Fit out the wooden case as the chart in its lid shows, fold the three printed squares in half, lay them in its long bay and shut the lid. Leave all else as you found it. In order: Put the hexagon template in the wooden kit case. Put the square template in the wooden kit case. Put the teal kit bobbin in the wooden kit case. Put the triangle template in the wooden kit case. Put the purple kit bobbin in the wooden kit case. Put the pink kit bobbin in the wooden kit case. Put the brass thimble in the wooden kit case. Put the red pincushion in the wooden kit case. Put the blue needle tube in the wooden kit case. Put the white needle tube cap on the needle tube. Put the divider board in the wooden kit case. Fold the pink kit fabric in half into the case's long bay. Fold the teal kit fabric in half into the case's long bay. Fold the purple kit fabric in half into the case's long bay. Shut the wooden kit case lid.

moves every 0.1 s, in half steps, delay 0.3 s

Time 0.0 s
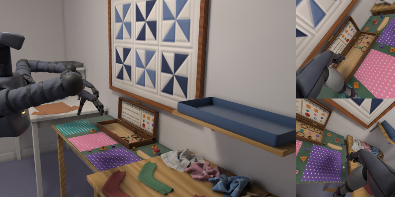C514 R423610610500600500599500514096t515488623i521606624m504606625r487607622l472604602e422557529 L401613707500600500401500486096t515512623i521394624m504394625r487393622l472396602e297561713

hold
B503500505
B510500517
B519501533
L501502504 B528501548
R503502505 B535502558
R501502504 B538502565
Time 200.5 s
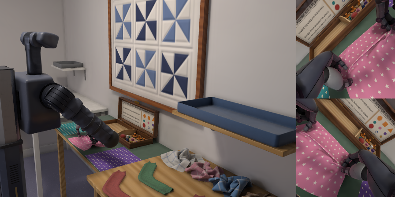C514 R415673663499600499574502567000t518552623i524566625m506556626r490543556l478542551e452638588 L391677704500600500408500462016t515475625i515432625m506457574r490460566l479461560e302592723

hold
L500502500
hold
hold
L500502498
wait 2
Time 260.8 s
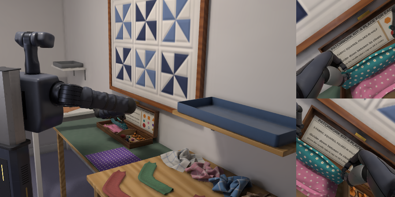C514 R457657717537583542566445551000t515539623i517552624m506545563r490543556l478542551e472605626 L432657757554583516426555461000t515459623i516445625m506455563r490457556l478458551e319616706

R485524491505500495500e489514506 L484524489503500496500e484504499
R485524491505500495500 L485524491503500496500e487494504
R487524491503500494500 L487522493503500494500
R491524492503500494500 L491522492503500493500
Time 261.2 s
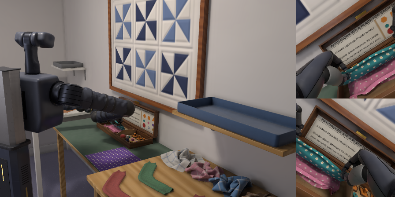C514 R453660715539581543564442550000t515539623i517552624m506545563r490543556l478542551e470608626 L429660755556581517428558462000t515459623i516445625m506455563r490457556l478458551e314619704

R493520495505500495500 L493518495503500493500
R494514497 L494514497
R496508497 L496506497500500498500
L498502498
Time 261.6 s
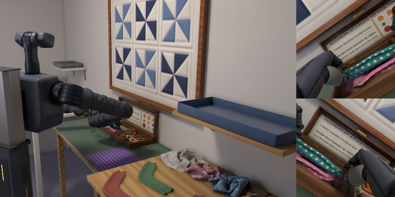C514 R450666713543578546561438548000t515539623i517552624m506545563r490543556l478542551e467612627 L426666753560578520431562464000t515459623i516445625m506455563r490457556l478458551e312617705

hold
hold
hold
R500498500i501490496
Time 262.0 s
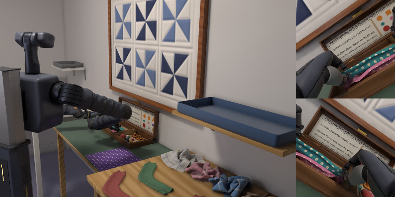C514 R450668713544576547561436547000t515539623i517552624m506545563r490543556l478542551e466614627 L425668752561576520432564464000t515458623i516445625m506455563r490457556l478458551e312617705

Rt500506498i500496498m500500502r500499502l500499501 L500498500t501495498i501506498m500500502r500501502l500501501
R500496500t500496500i499507500m500499506r500498506l501498505 L500496500t500506500i499497500m500502505r500502506l501502506
Rt500490501i498513501m500497508r500497507 L498496500t500513501i499491501m500503507r500501506l501502505
Rt500489501i498513501m500499508r500499507l500499503 Lt500513501i499489501m500501508r500501504
R498498498500500498500i499508501m500500505l500500502 L498498498r500500502l500500502
R493492495t500497500m500500502r500500502 L495494495t500503500i500497500m500499504r500500502
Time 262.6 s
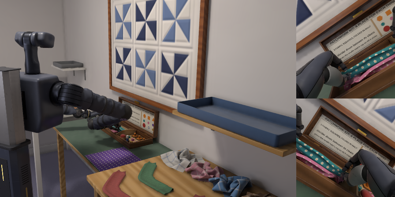C514 R450668713544577547561436547000t515537623i516555624m507544567r490541560l478540554e467614627 L425668752561576520432564464000t515461623i516444625m506457566r490459560l479460555e311617706

R489488494m500500502r500500501l500500502 L489490494r500500502l500500502
R487486491r500500501 L489488492r500500502e477530483
R487488491 L490486490r500500502l500500502e478540477
R489488492l500500501 L488486489e481542474
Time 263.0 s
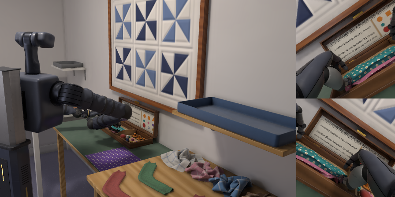C514 R449667712544576547560436547011t515528624i515565625m507543573r490540565l478540557e467614627 L424667752561576520432564464011t515472624i516434626m506457574r490459563l478461557e310618705

R489486492500500502500 L490484490r500501501e485542471
R487482491497502507500 L492482488497502506500e495548464
R485476491491502513500l501499501 L488476489493502513500l501500500e503548462
R482468488484500517500 L477470492490500520500e501528476
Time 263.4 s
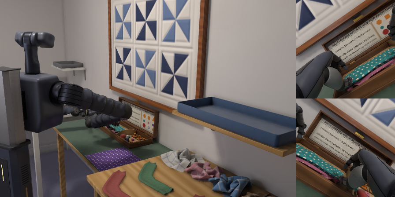C514 R446664710544576547560436547012t515528624i515566625m507543575r490540566l478540558e467613628 L422664750561576520432564464012t515472624i516434626m506457574r490459566l478461560e305626700

R478462488482500521500 L474462489487500526500
R474458485481502525500e512470502 L474456487484500528500
R476458485481502525500 L476458485484500528500
R478462486481500523500 L478460486487502526500
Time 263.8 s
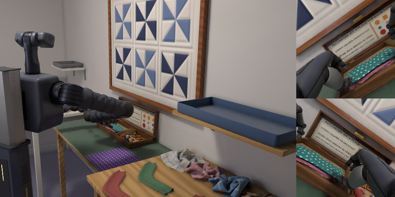C514 R442658708536584541567447552012t515528624i515566625m507543575r490540566l479539560e469610627 L418658747552584515425553461012t515472624i516434626m506457574r490460566l479461560e304635694

R480466488482500521500 L480466486487502524500
R483474491487500516500 L484474489490500518500
R489482494492500511500 L489482494493500513500
R494490497 L494492497
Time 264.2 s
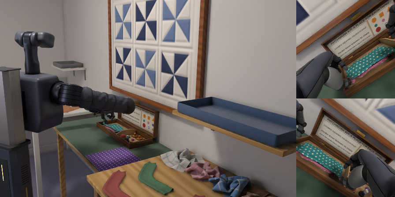C514 R437651705522593530575465556012t515528624i515566625m507543575r490540566l479539560e471605627 L412651744536593507417535457012t515472624i516434626m506457574r490460566l479461560e303629698

hold
hold
hold
B500500497
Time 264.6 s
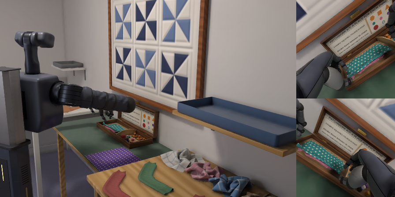C514 R434647703513596523577475559012t515528624i515566625m507543575r490540566l479539560e472603627 L409647742527596502414525456012t515472624i516434626m506457574r490460566l479461560e304625701

B500500486
B500500471
R505500497 L504500499 B500500457
L505500497500502502500 B500500446
B500500437
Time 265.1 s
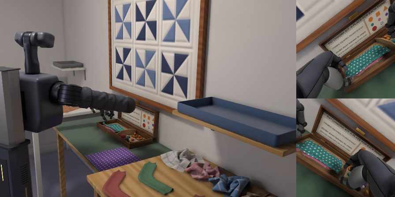C514 R437647701514596523579475556012t515528624i515566625m507543575r490540566l479539560e472603625 L413647741527596501413525458012t515472624i516434626m506457574r490460566l479461560e306625702

R500500498 L502498498 B500500431
B500500428
B500500429
B500500434
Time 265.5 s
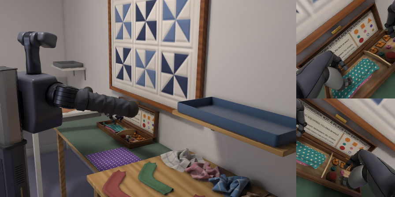C514 R455647684518596520587475542012t515528624i515566625m507543575r490540566l479539560e476603605 L438647727526597496406524475012t515472624i516434626m506457574r490460566l479461560e324625707

B500500441
L498500502 B500500451
B500500463
L497500504 B500500477
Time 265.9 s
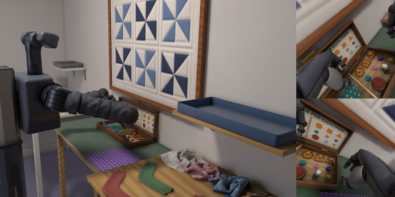C514 R472647659521596516594475523012t515528624i515566625m507543575r490540566l479539560e476603578 L465647705524597491403524495012t515472624i516434626m506457574r490460566l479461560e350625710

R497500504
L495500503
hold
hold
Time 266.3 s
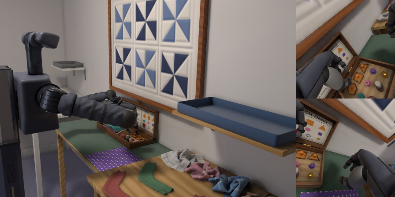C514 R478647647523596514596475514012t515528624i515566625m507543575r490540566l479539560e474603563 L476647694523597489403524504012t515472624i516434626m506457574r490460566l479461560e364625709

hold
R500500498t500499500i500501500 L498500498t500501500i500499500
R498504487500496502500t500490500i500510500 L490504486500496502500t500509500i500491500
R495508473499492504500t500484500i500516500 L483506472499492504500t500516500i500484500
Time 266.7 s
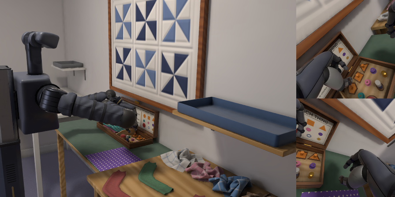C514 R478647647523596514596475514012t515528624i515566625m507543575r490540566l479539560e474603563 L475647694523597488403524504012t515472624i516434626m506457574r490460566l479461560e363625709

R494510458497486506500 L474510454499488506500i499486500
R494512448497484507500 L468512443498484508500
R492516446496482509500 L465514438498482508500
R490516445496482509500 L465514438498482508500
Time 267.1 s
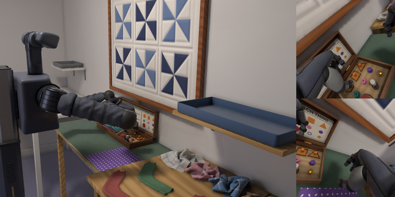C514 R477648644520597514596477518030t515516624i515578625m507543575r490540566l479539560e474603559 L472648690522597489402522500029t515483624i516422626m506457574r490460566l479461560e362626709

R492514446496482509500 L465514438498484510500
R492514446496482509500e492480425 L467514441498484510500
R493516444496482509500 L467514441498482510500
R492516446497482507500 L465514438498482510500
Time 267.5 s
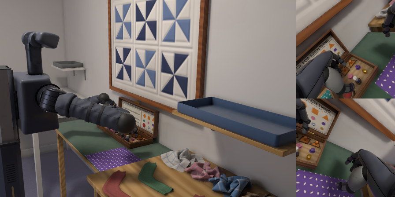C514 R475651633513598514594483530036t515512624i515582625m507543575r490540566l479539560e474602544 L465651679518598490402517488036t515488624i515418626m506457574r490460566l479461560e360632705

R492516446496482509500 L465514438498484510500
R492514446496484509500 L465516440498484508500
R492514446496484509500 L465516440498484508500
R492516447496482509500 L465516440498484510500
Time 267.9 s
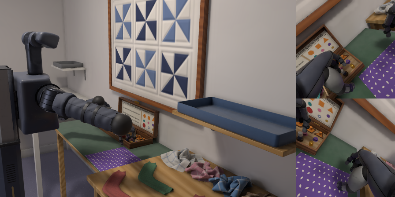C514 R472655620504599512589491544036t515512624i515582625m507543575r490540566l479539560e471598527 L457654664512599491404509473036t515488624i515418626m506457574r490460566l479461560e361637699

R491522451497484507500 L466516443498482510500e515518462
R488528457499486506500 L466522445498484510500e511518463
R482540468499492504500 L468538457501490506500e493522472
R480550478 L470552468e475522481
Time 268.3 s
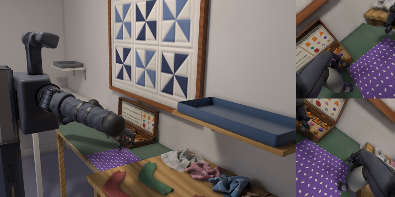C514 R471658609497600509584497554036t515512624i515582625m507543575r490540566l479539560e465594512 L449657652508599490407504463036t515488624i515418626m506457574r490460566l479461560e362643691

R484554487 L477558481e467518490
R489550494 L485556491e469514494
R494540497 L493546497e478510498
R498526500 L498530500
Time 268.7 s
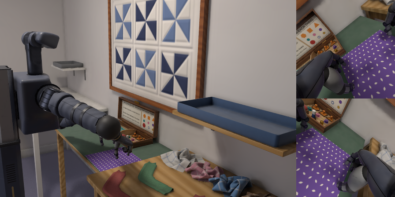C514 R466668601493599508580501560036t515512624i515582625m507543575r490540566l479539560e461594506 L441667642504599491411500455036t515488624i515418626m506457574r490460566l479461560e361648685

R500514500 L500514502
L500504500
hold
hold
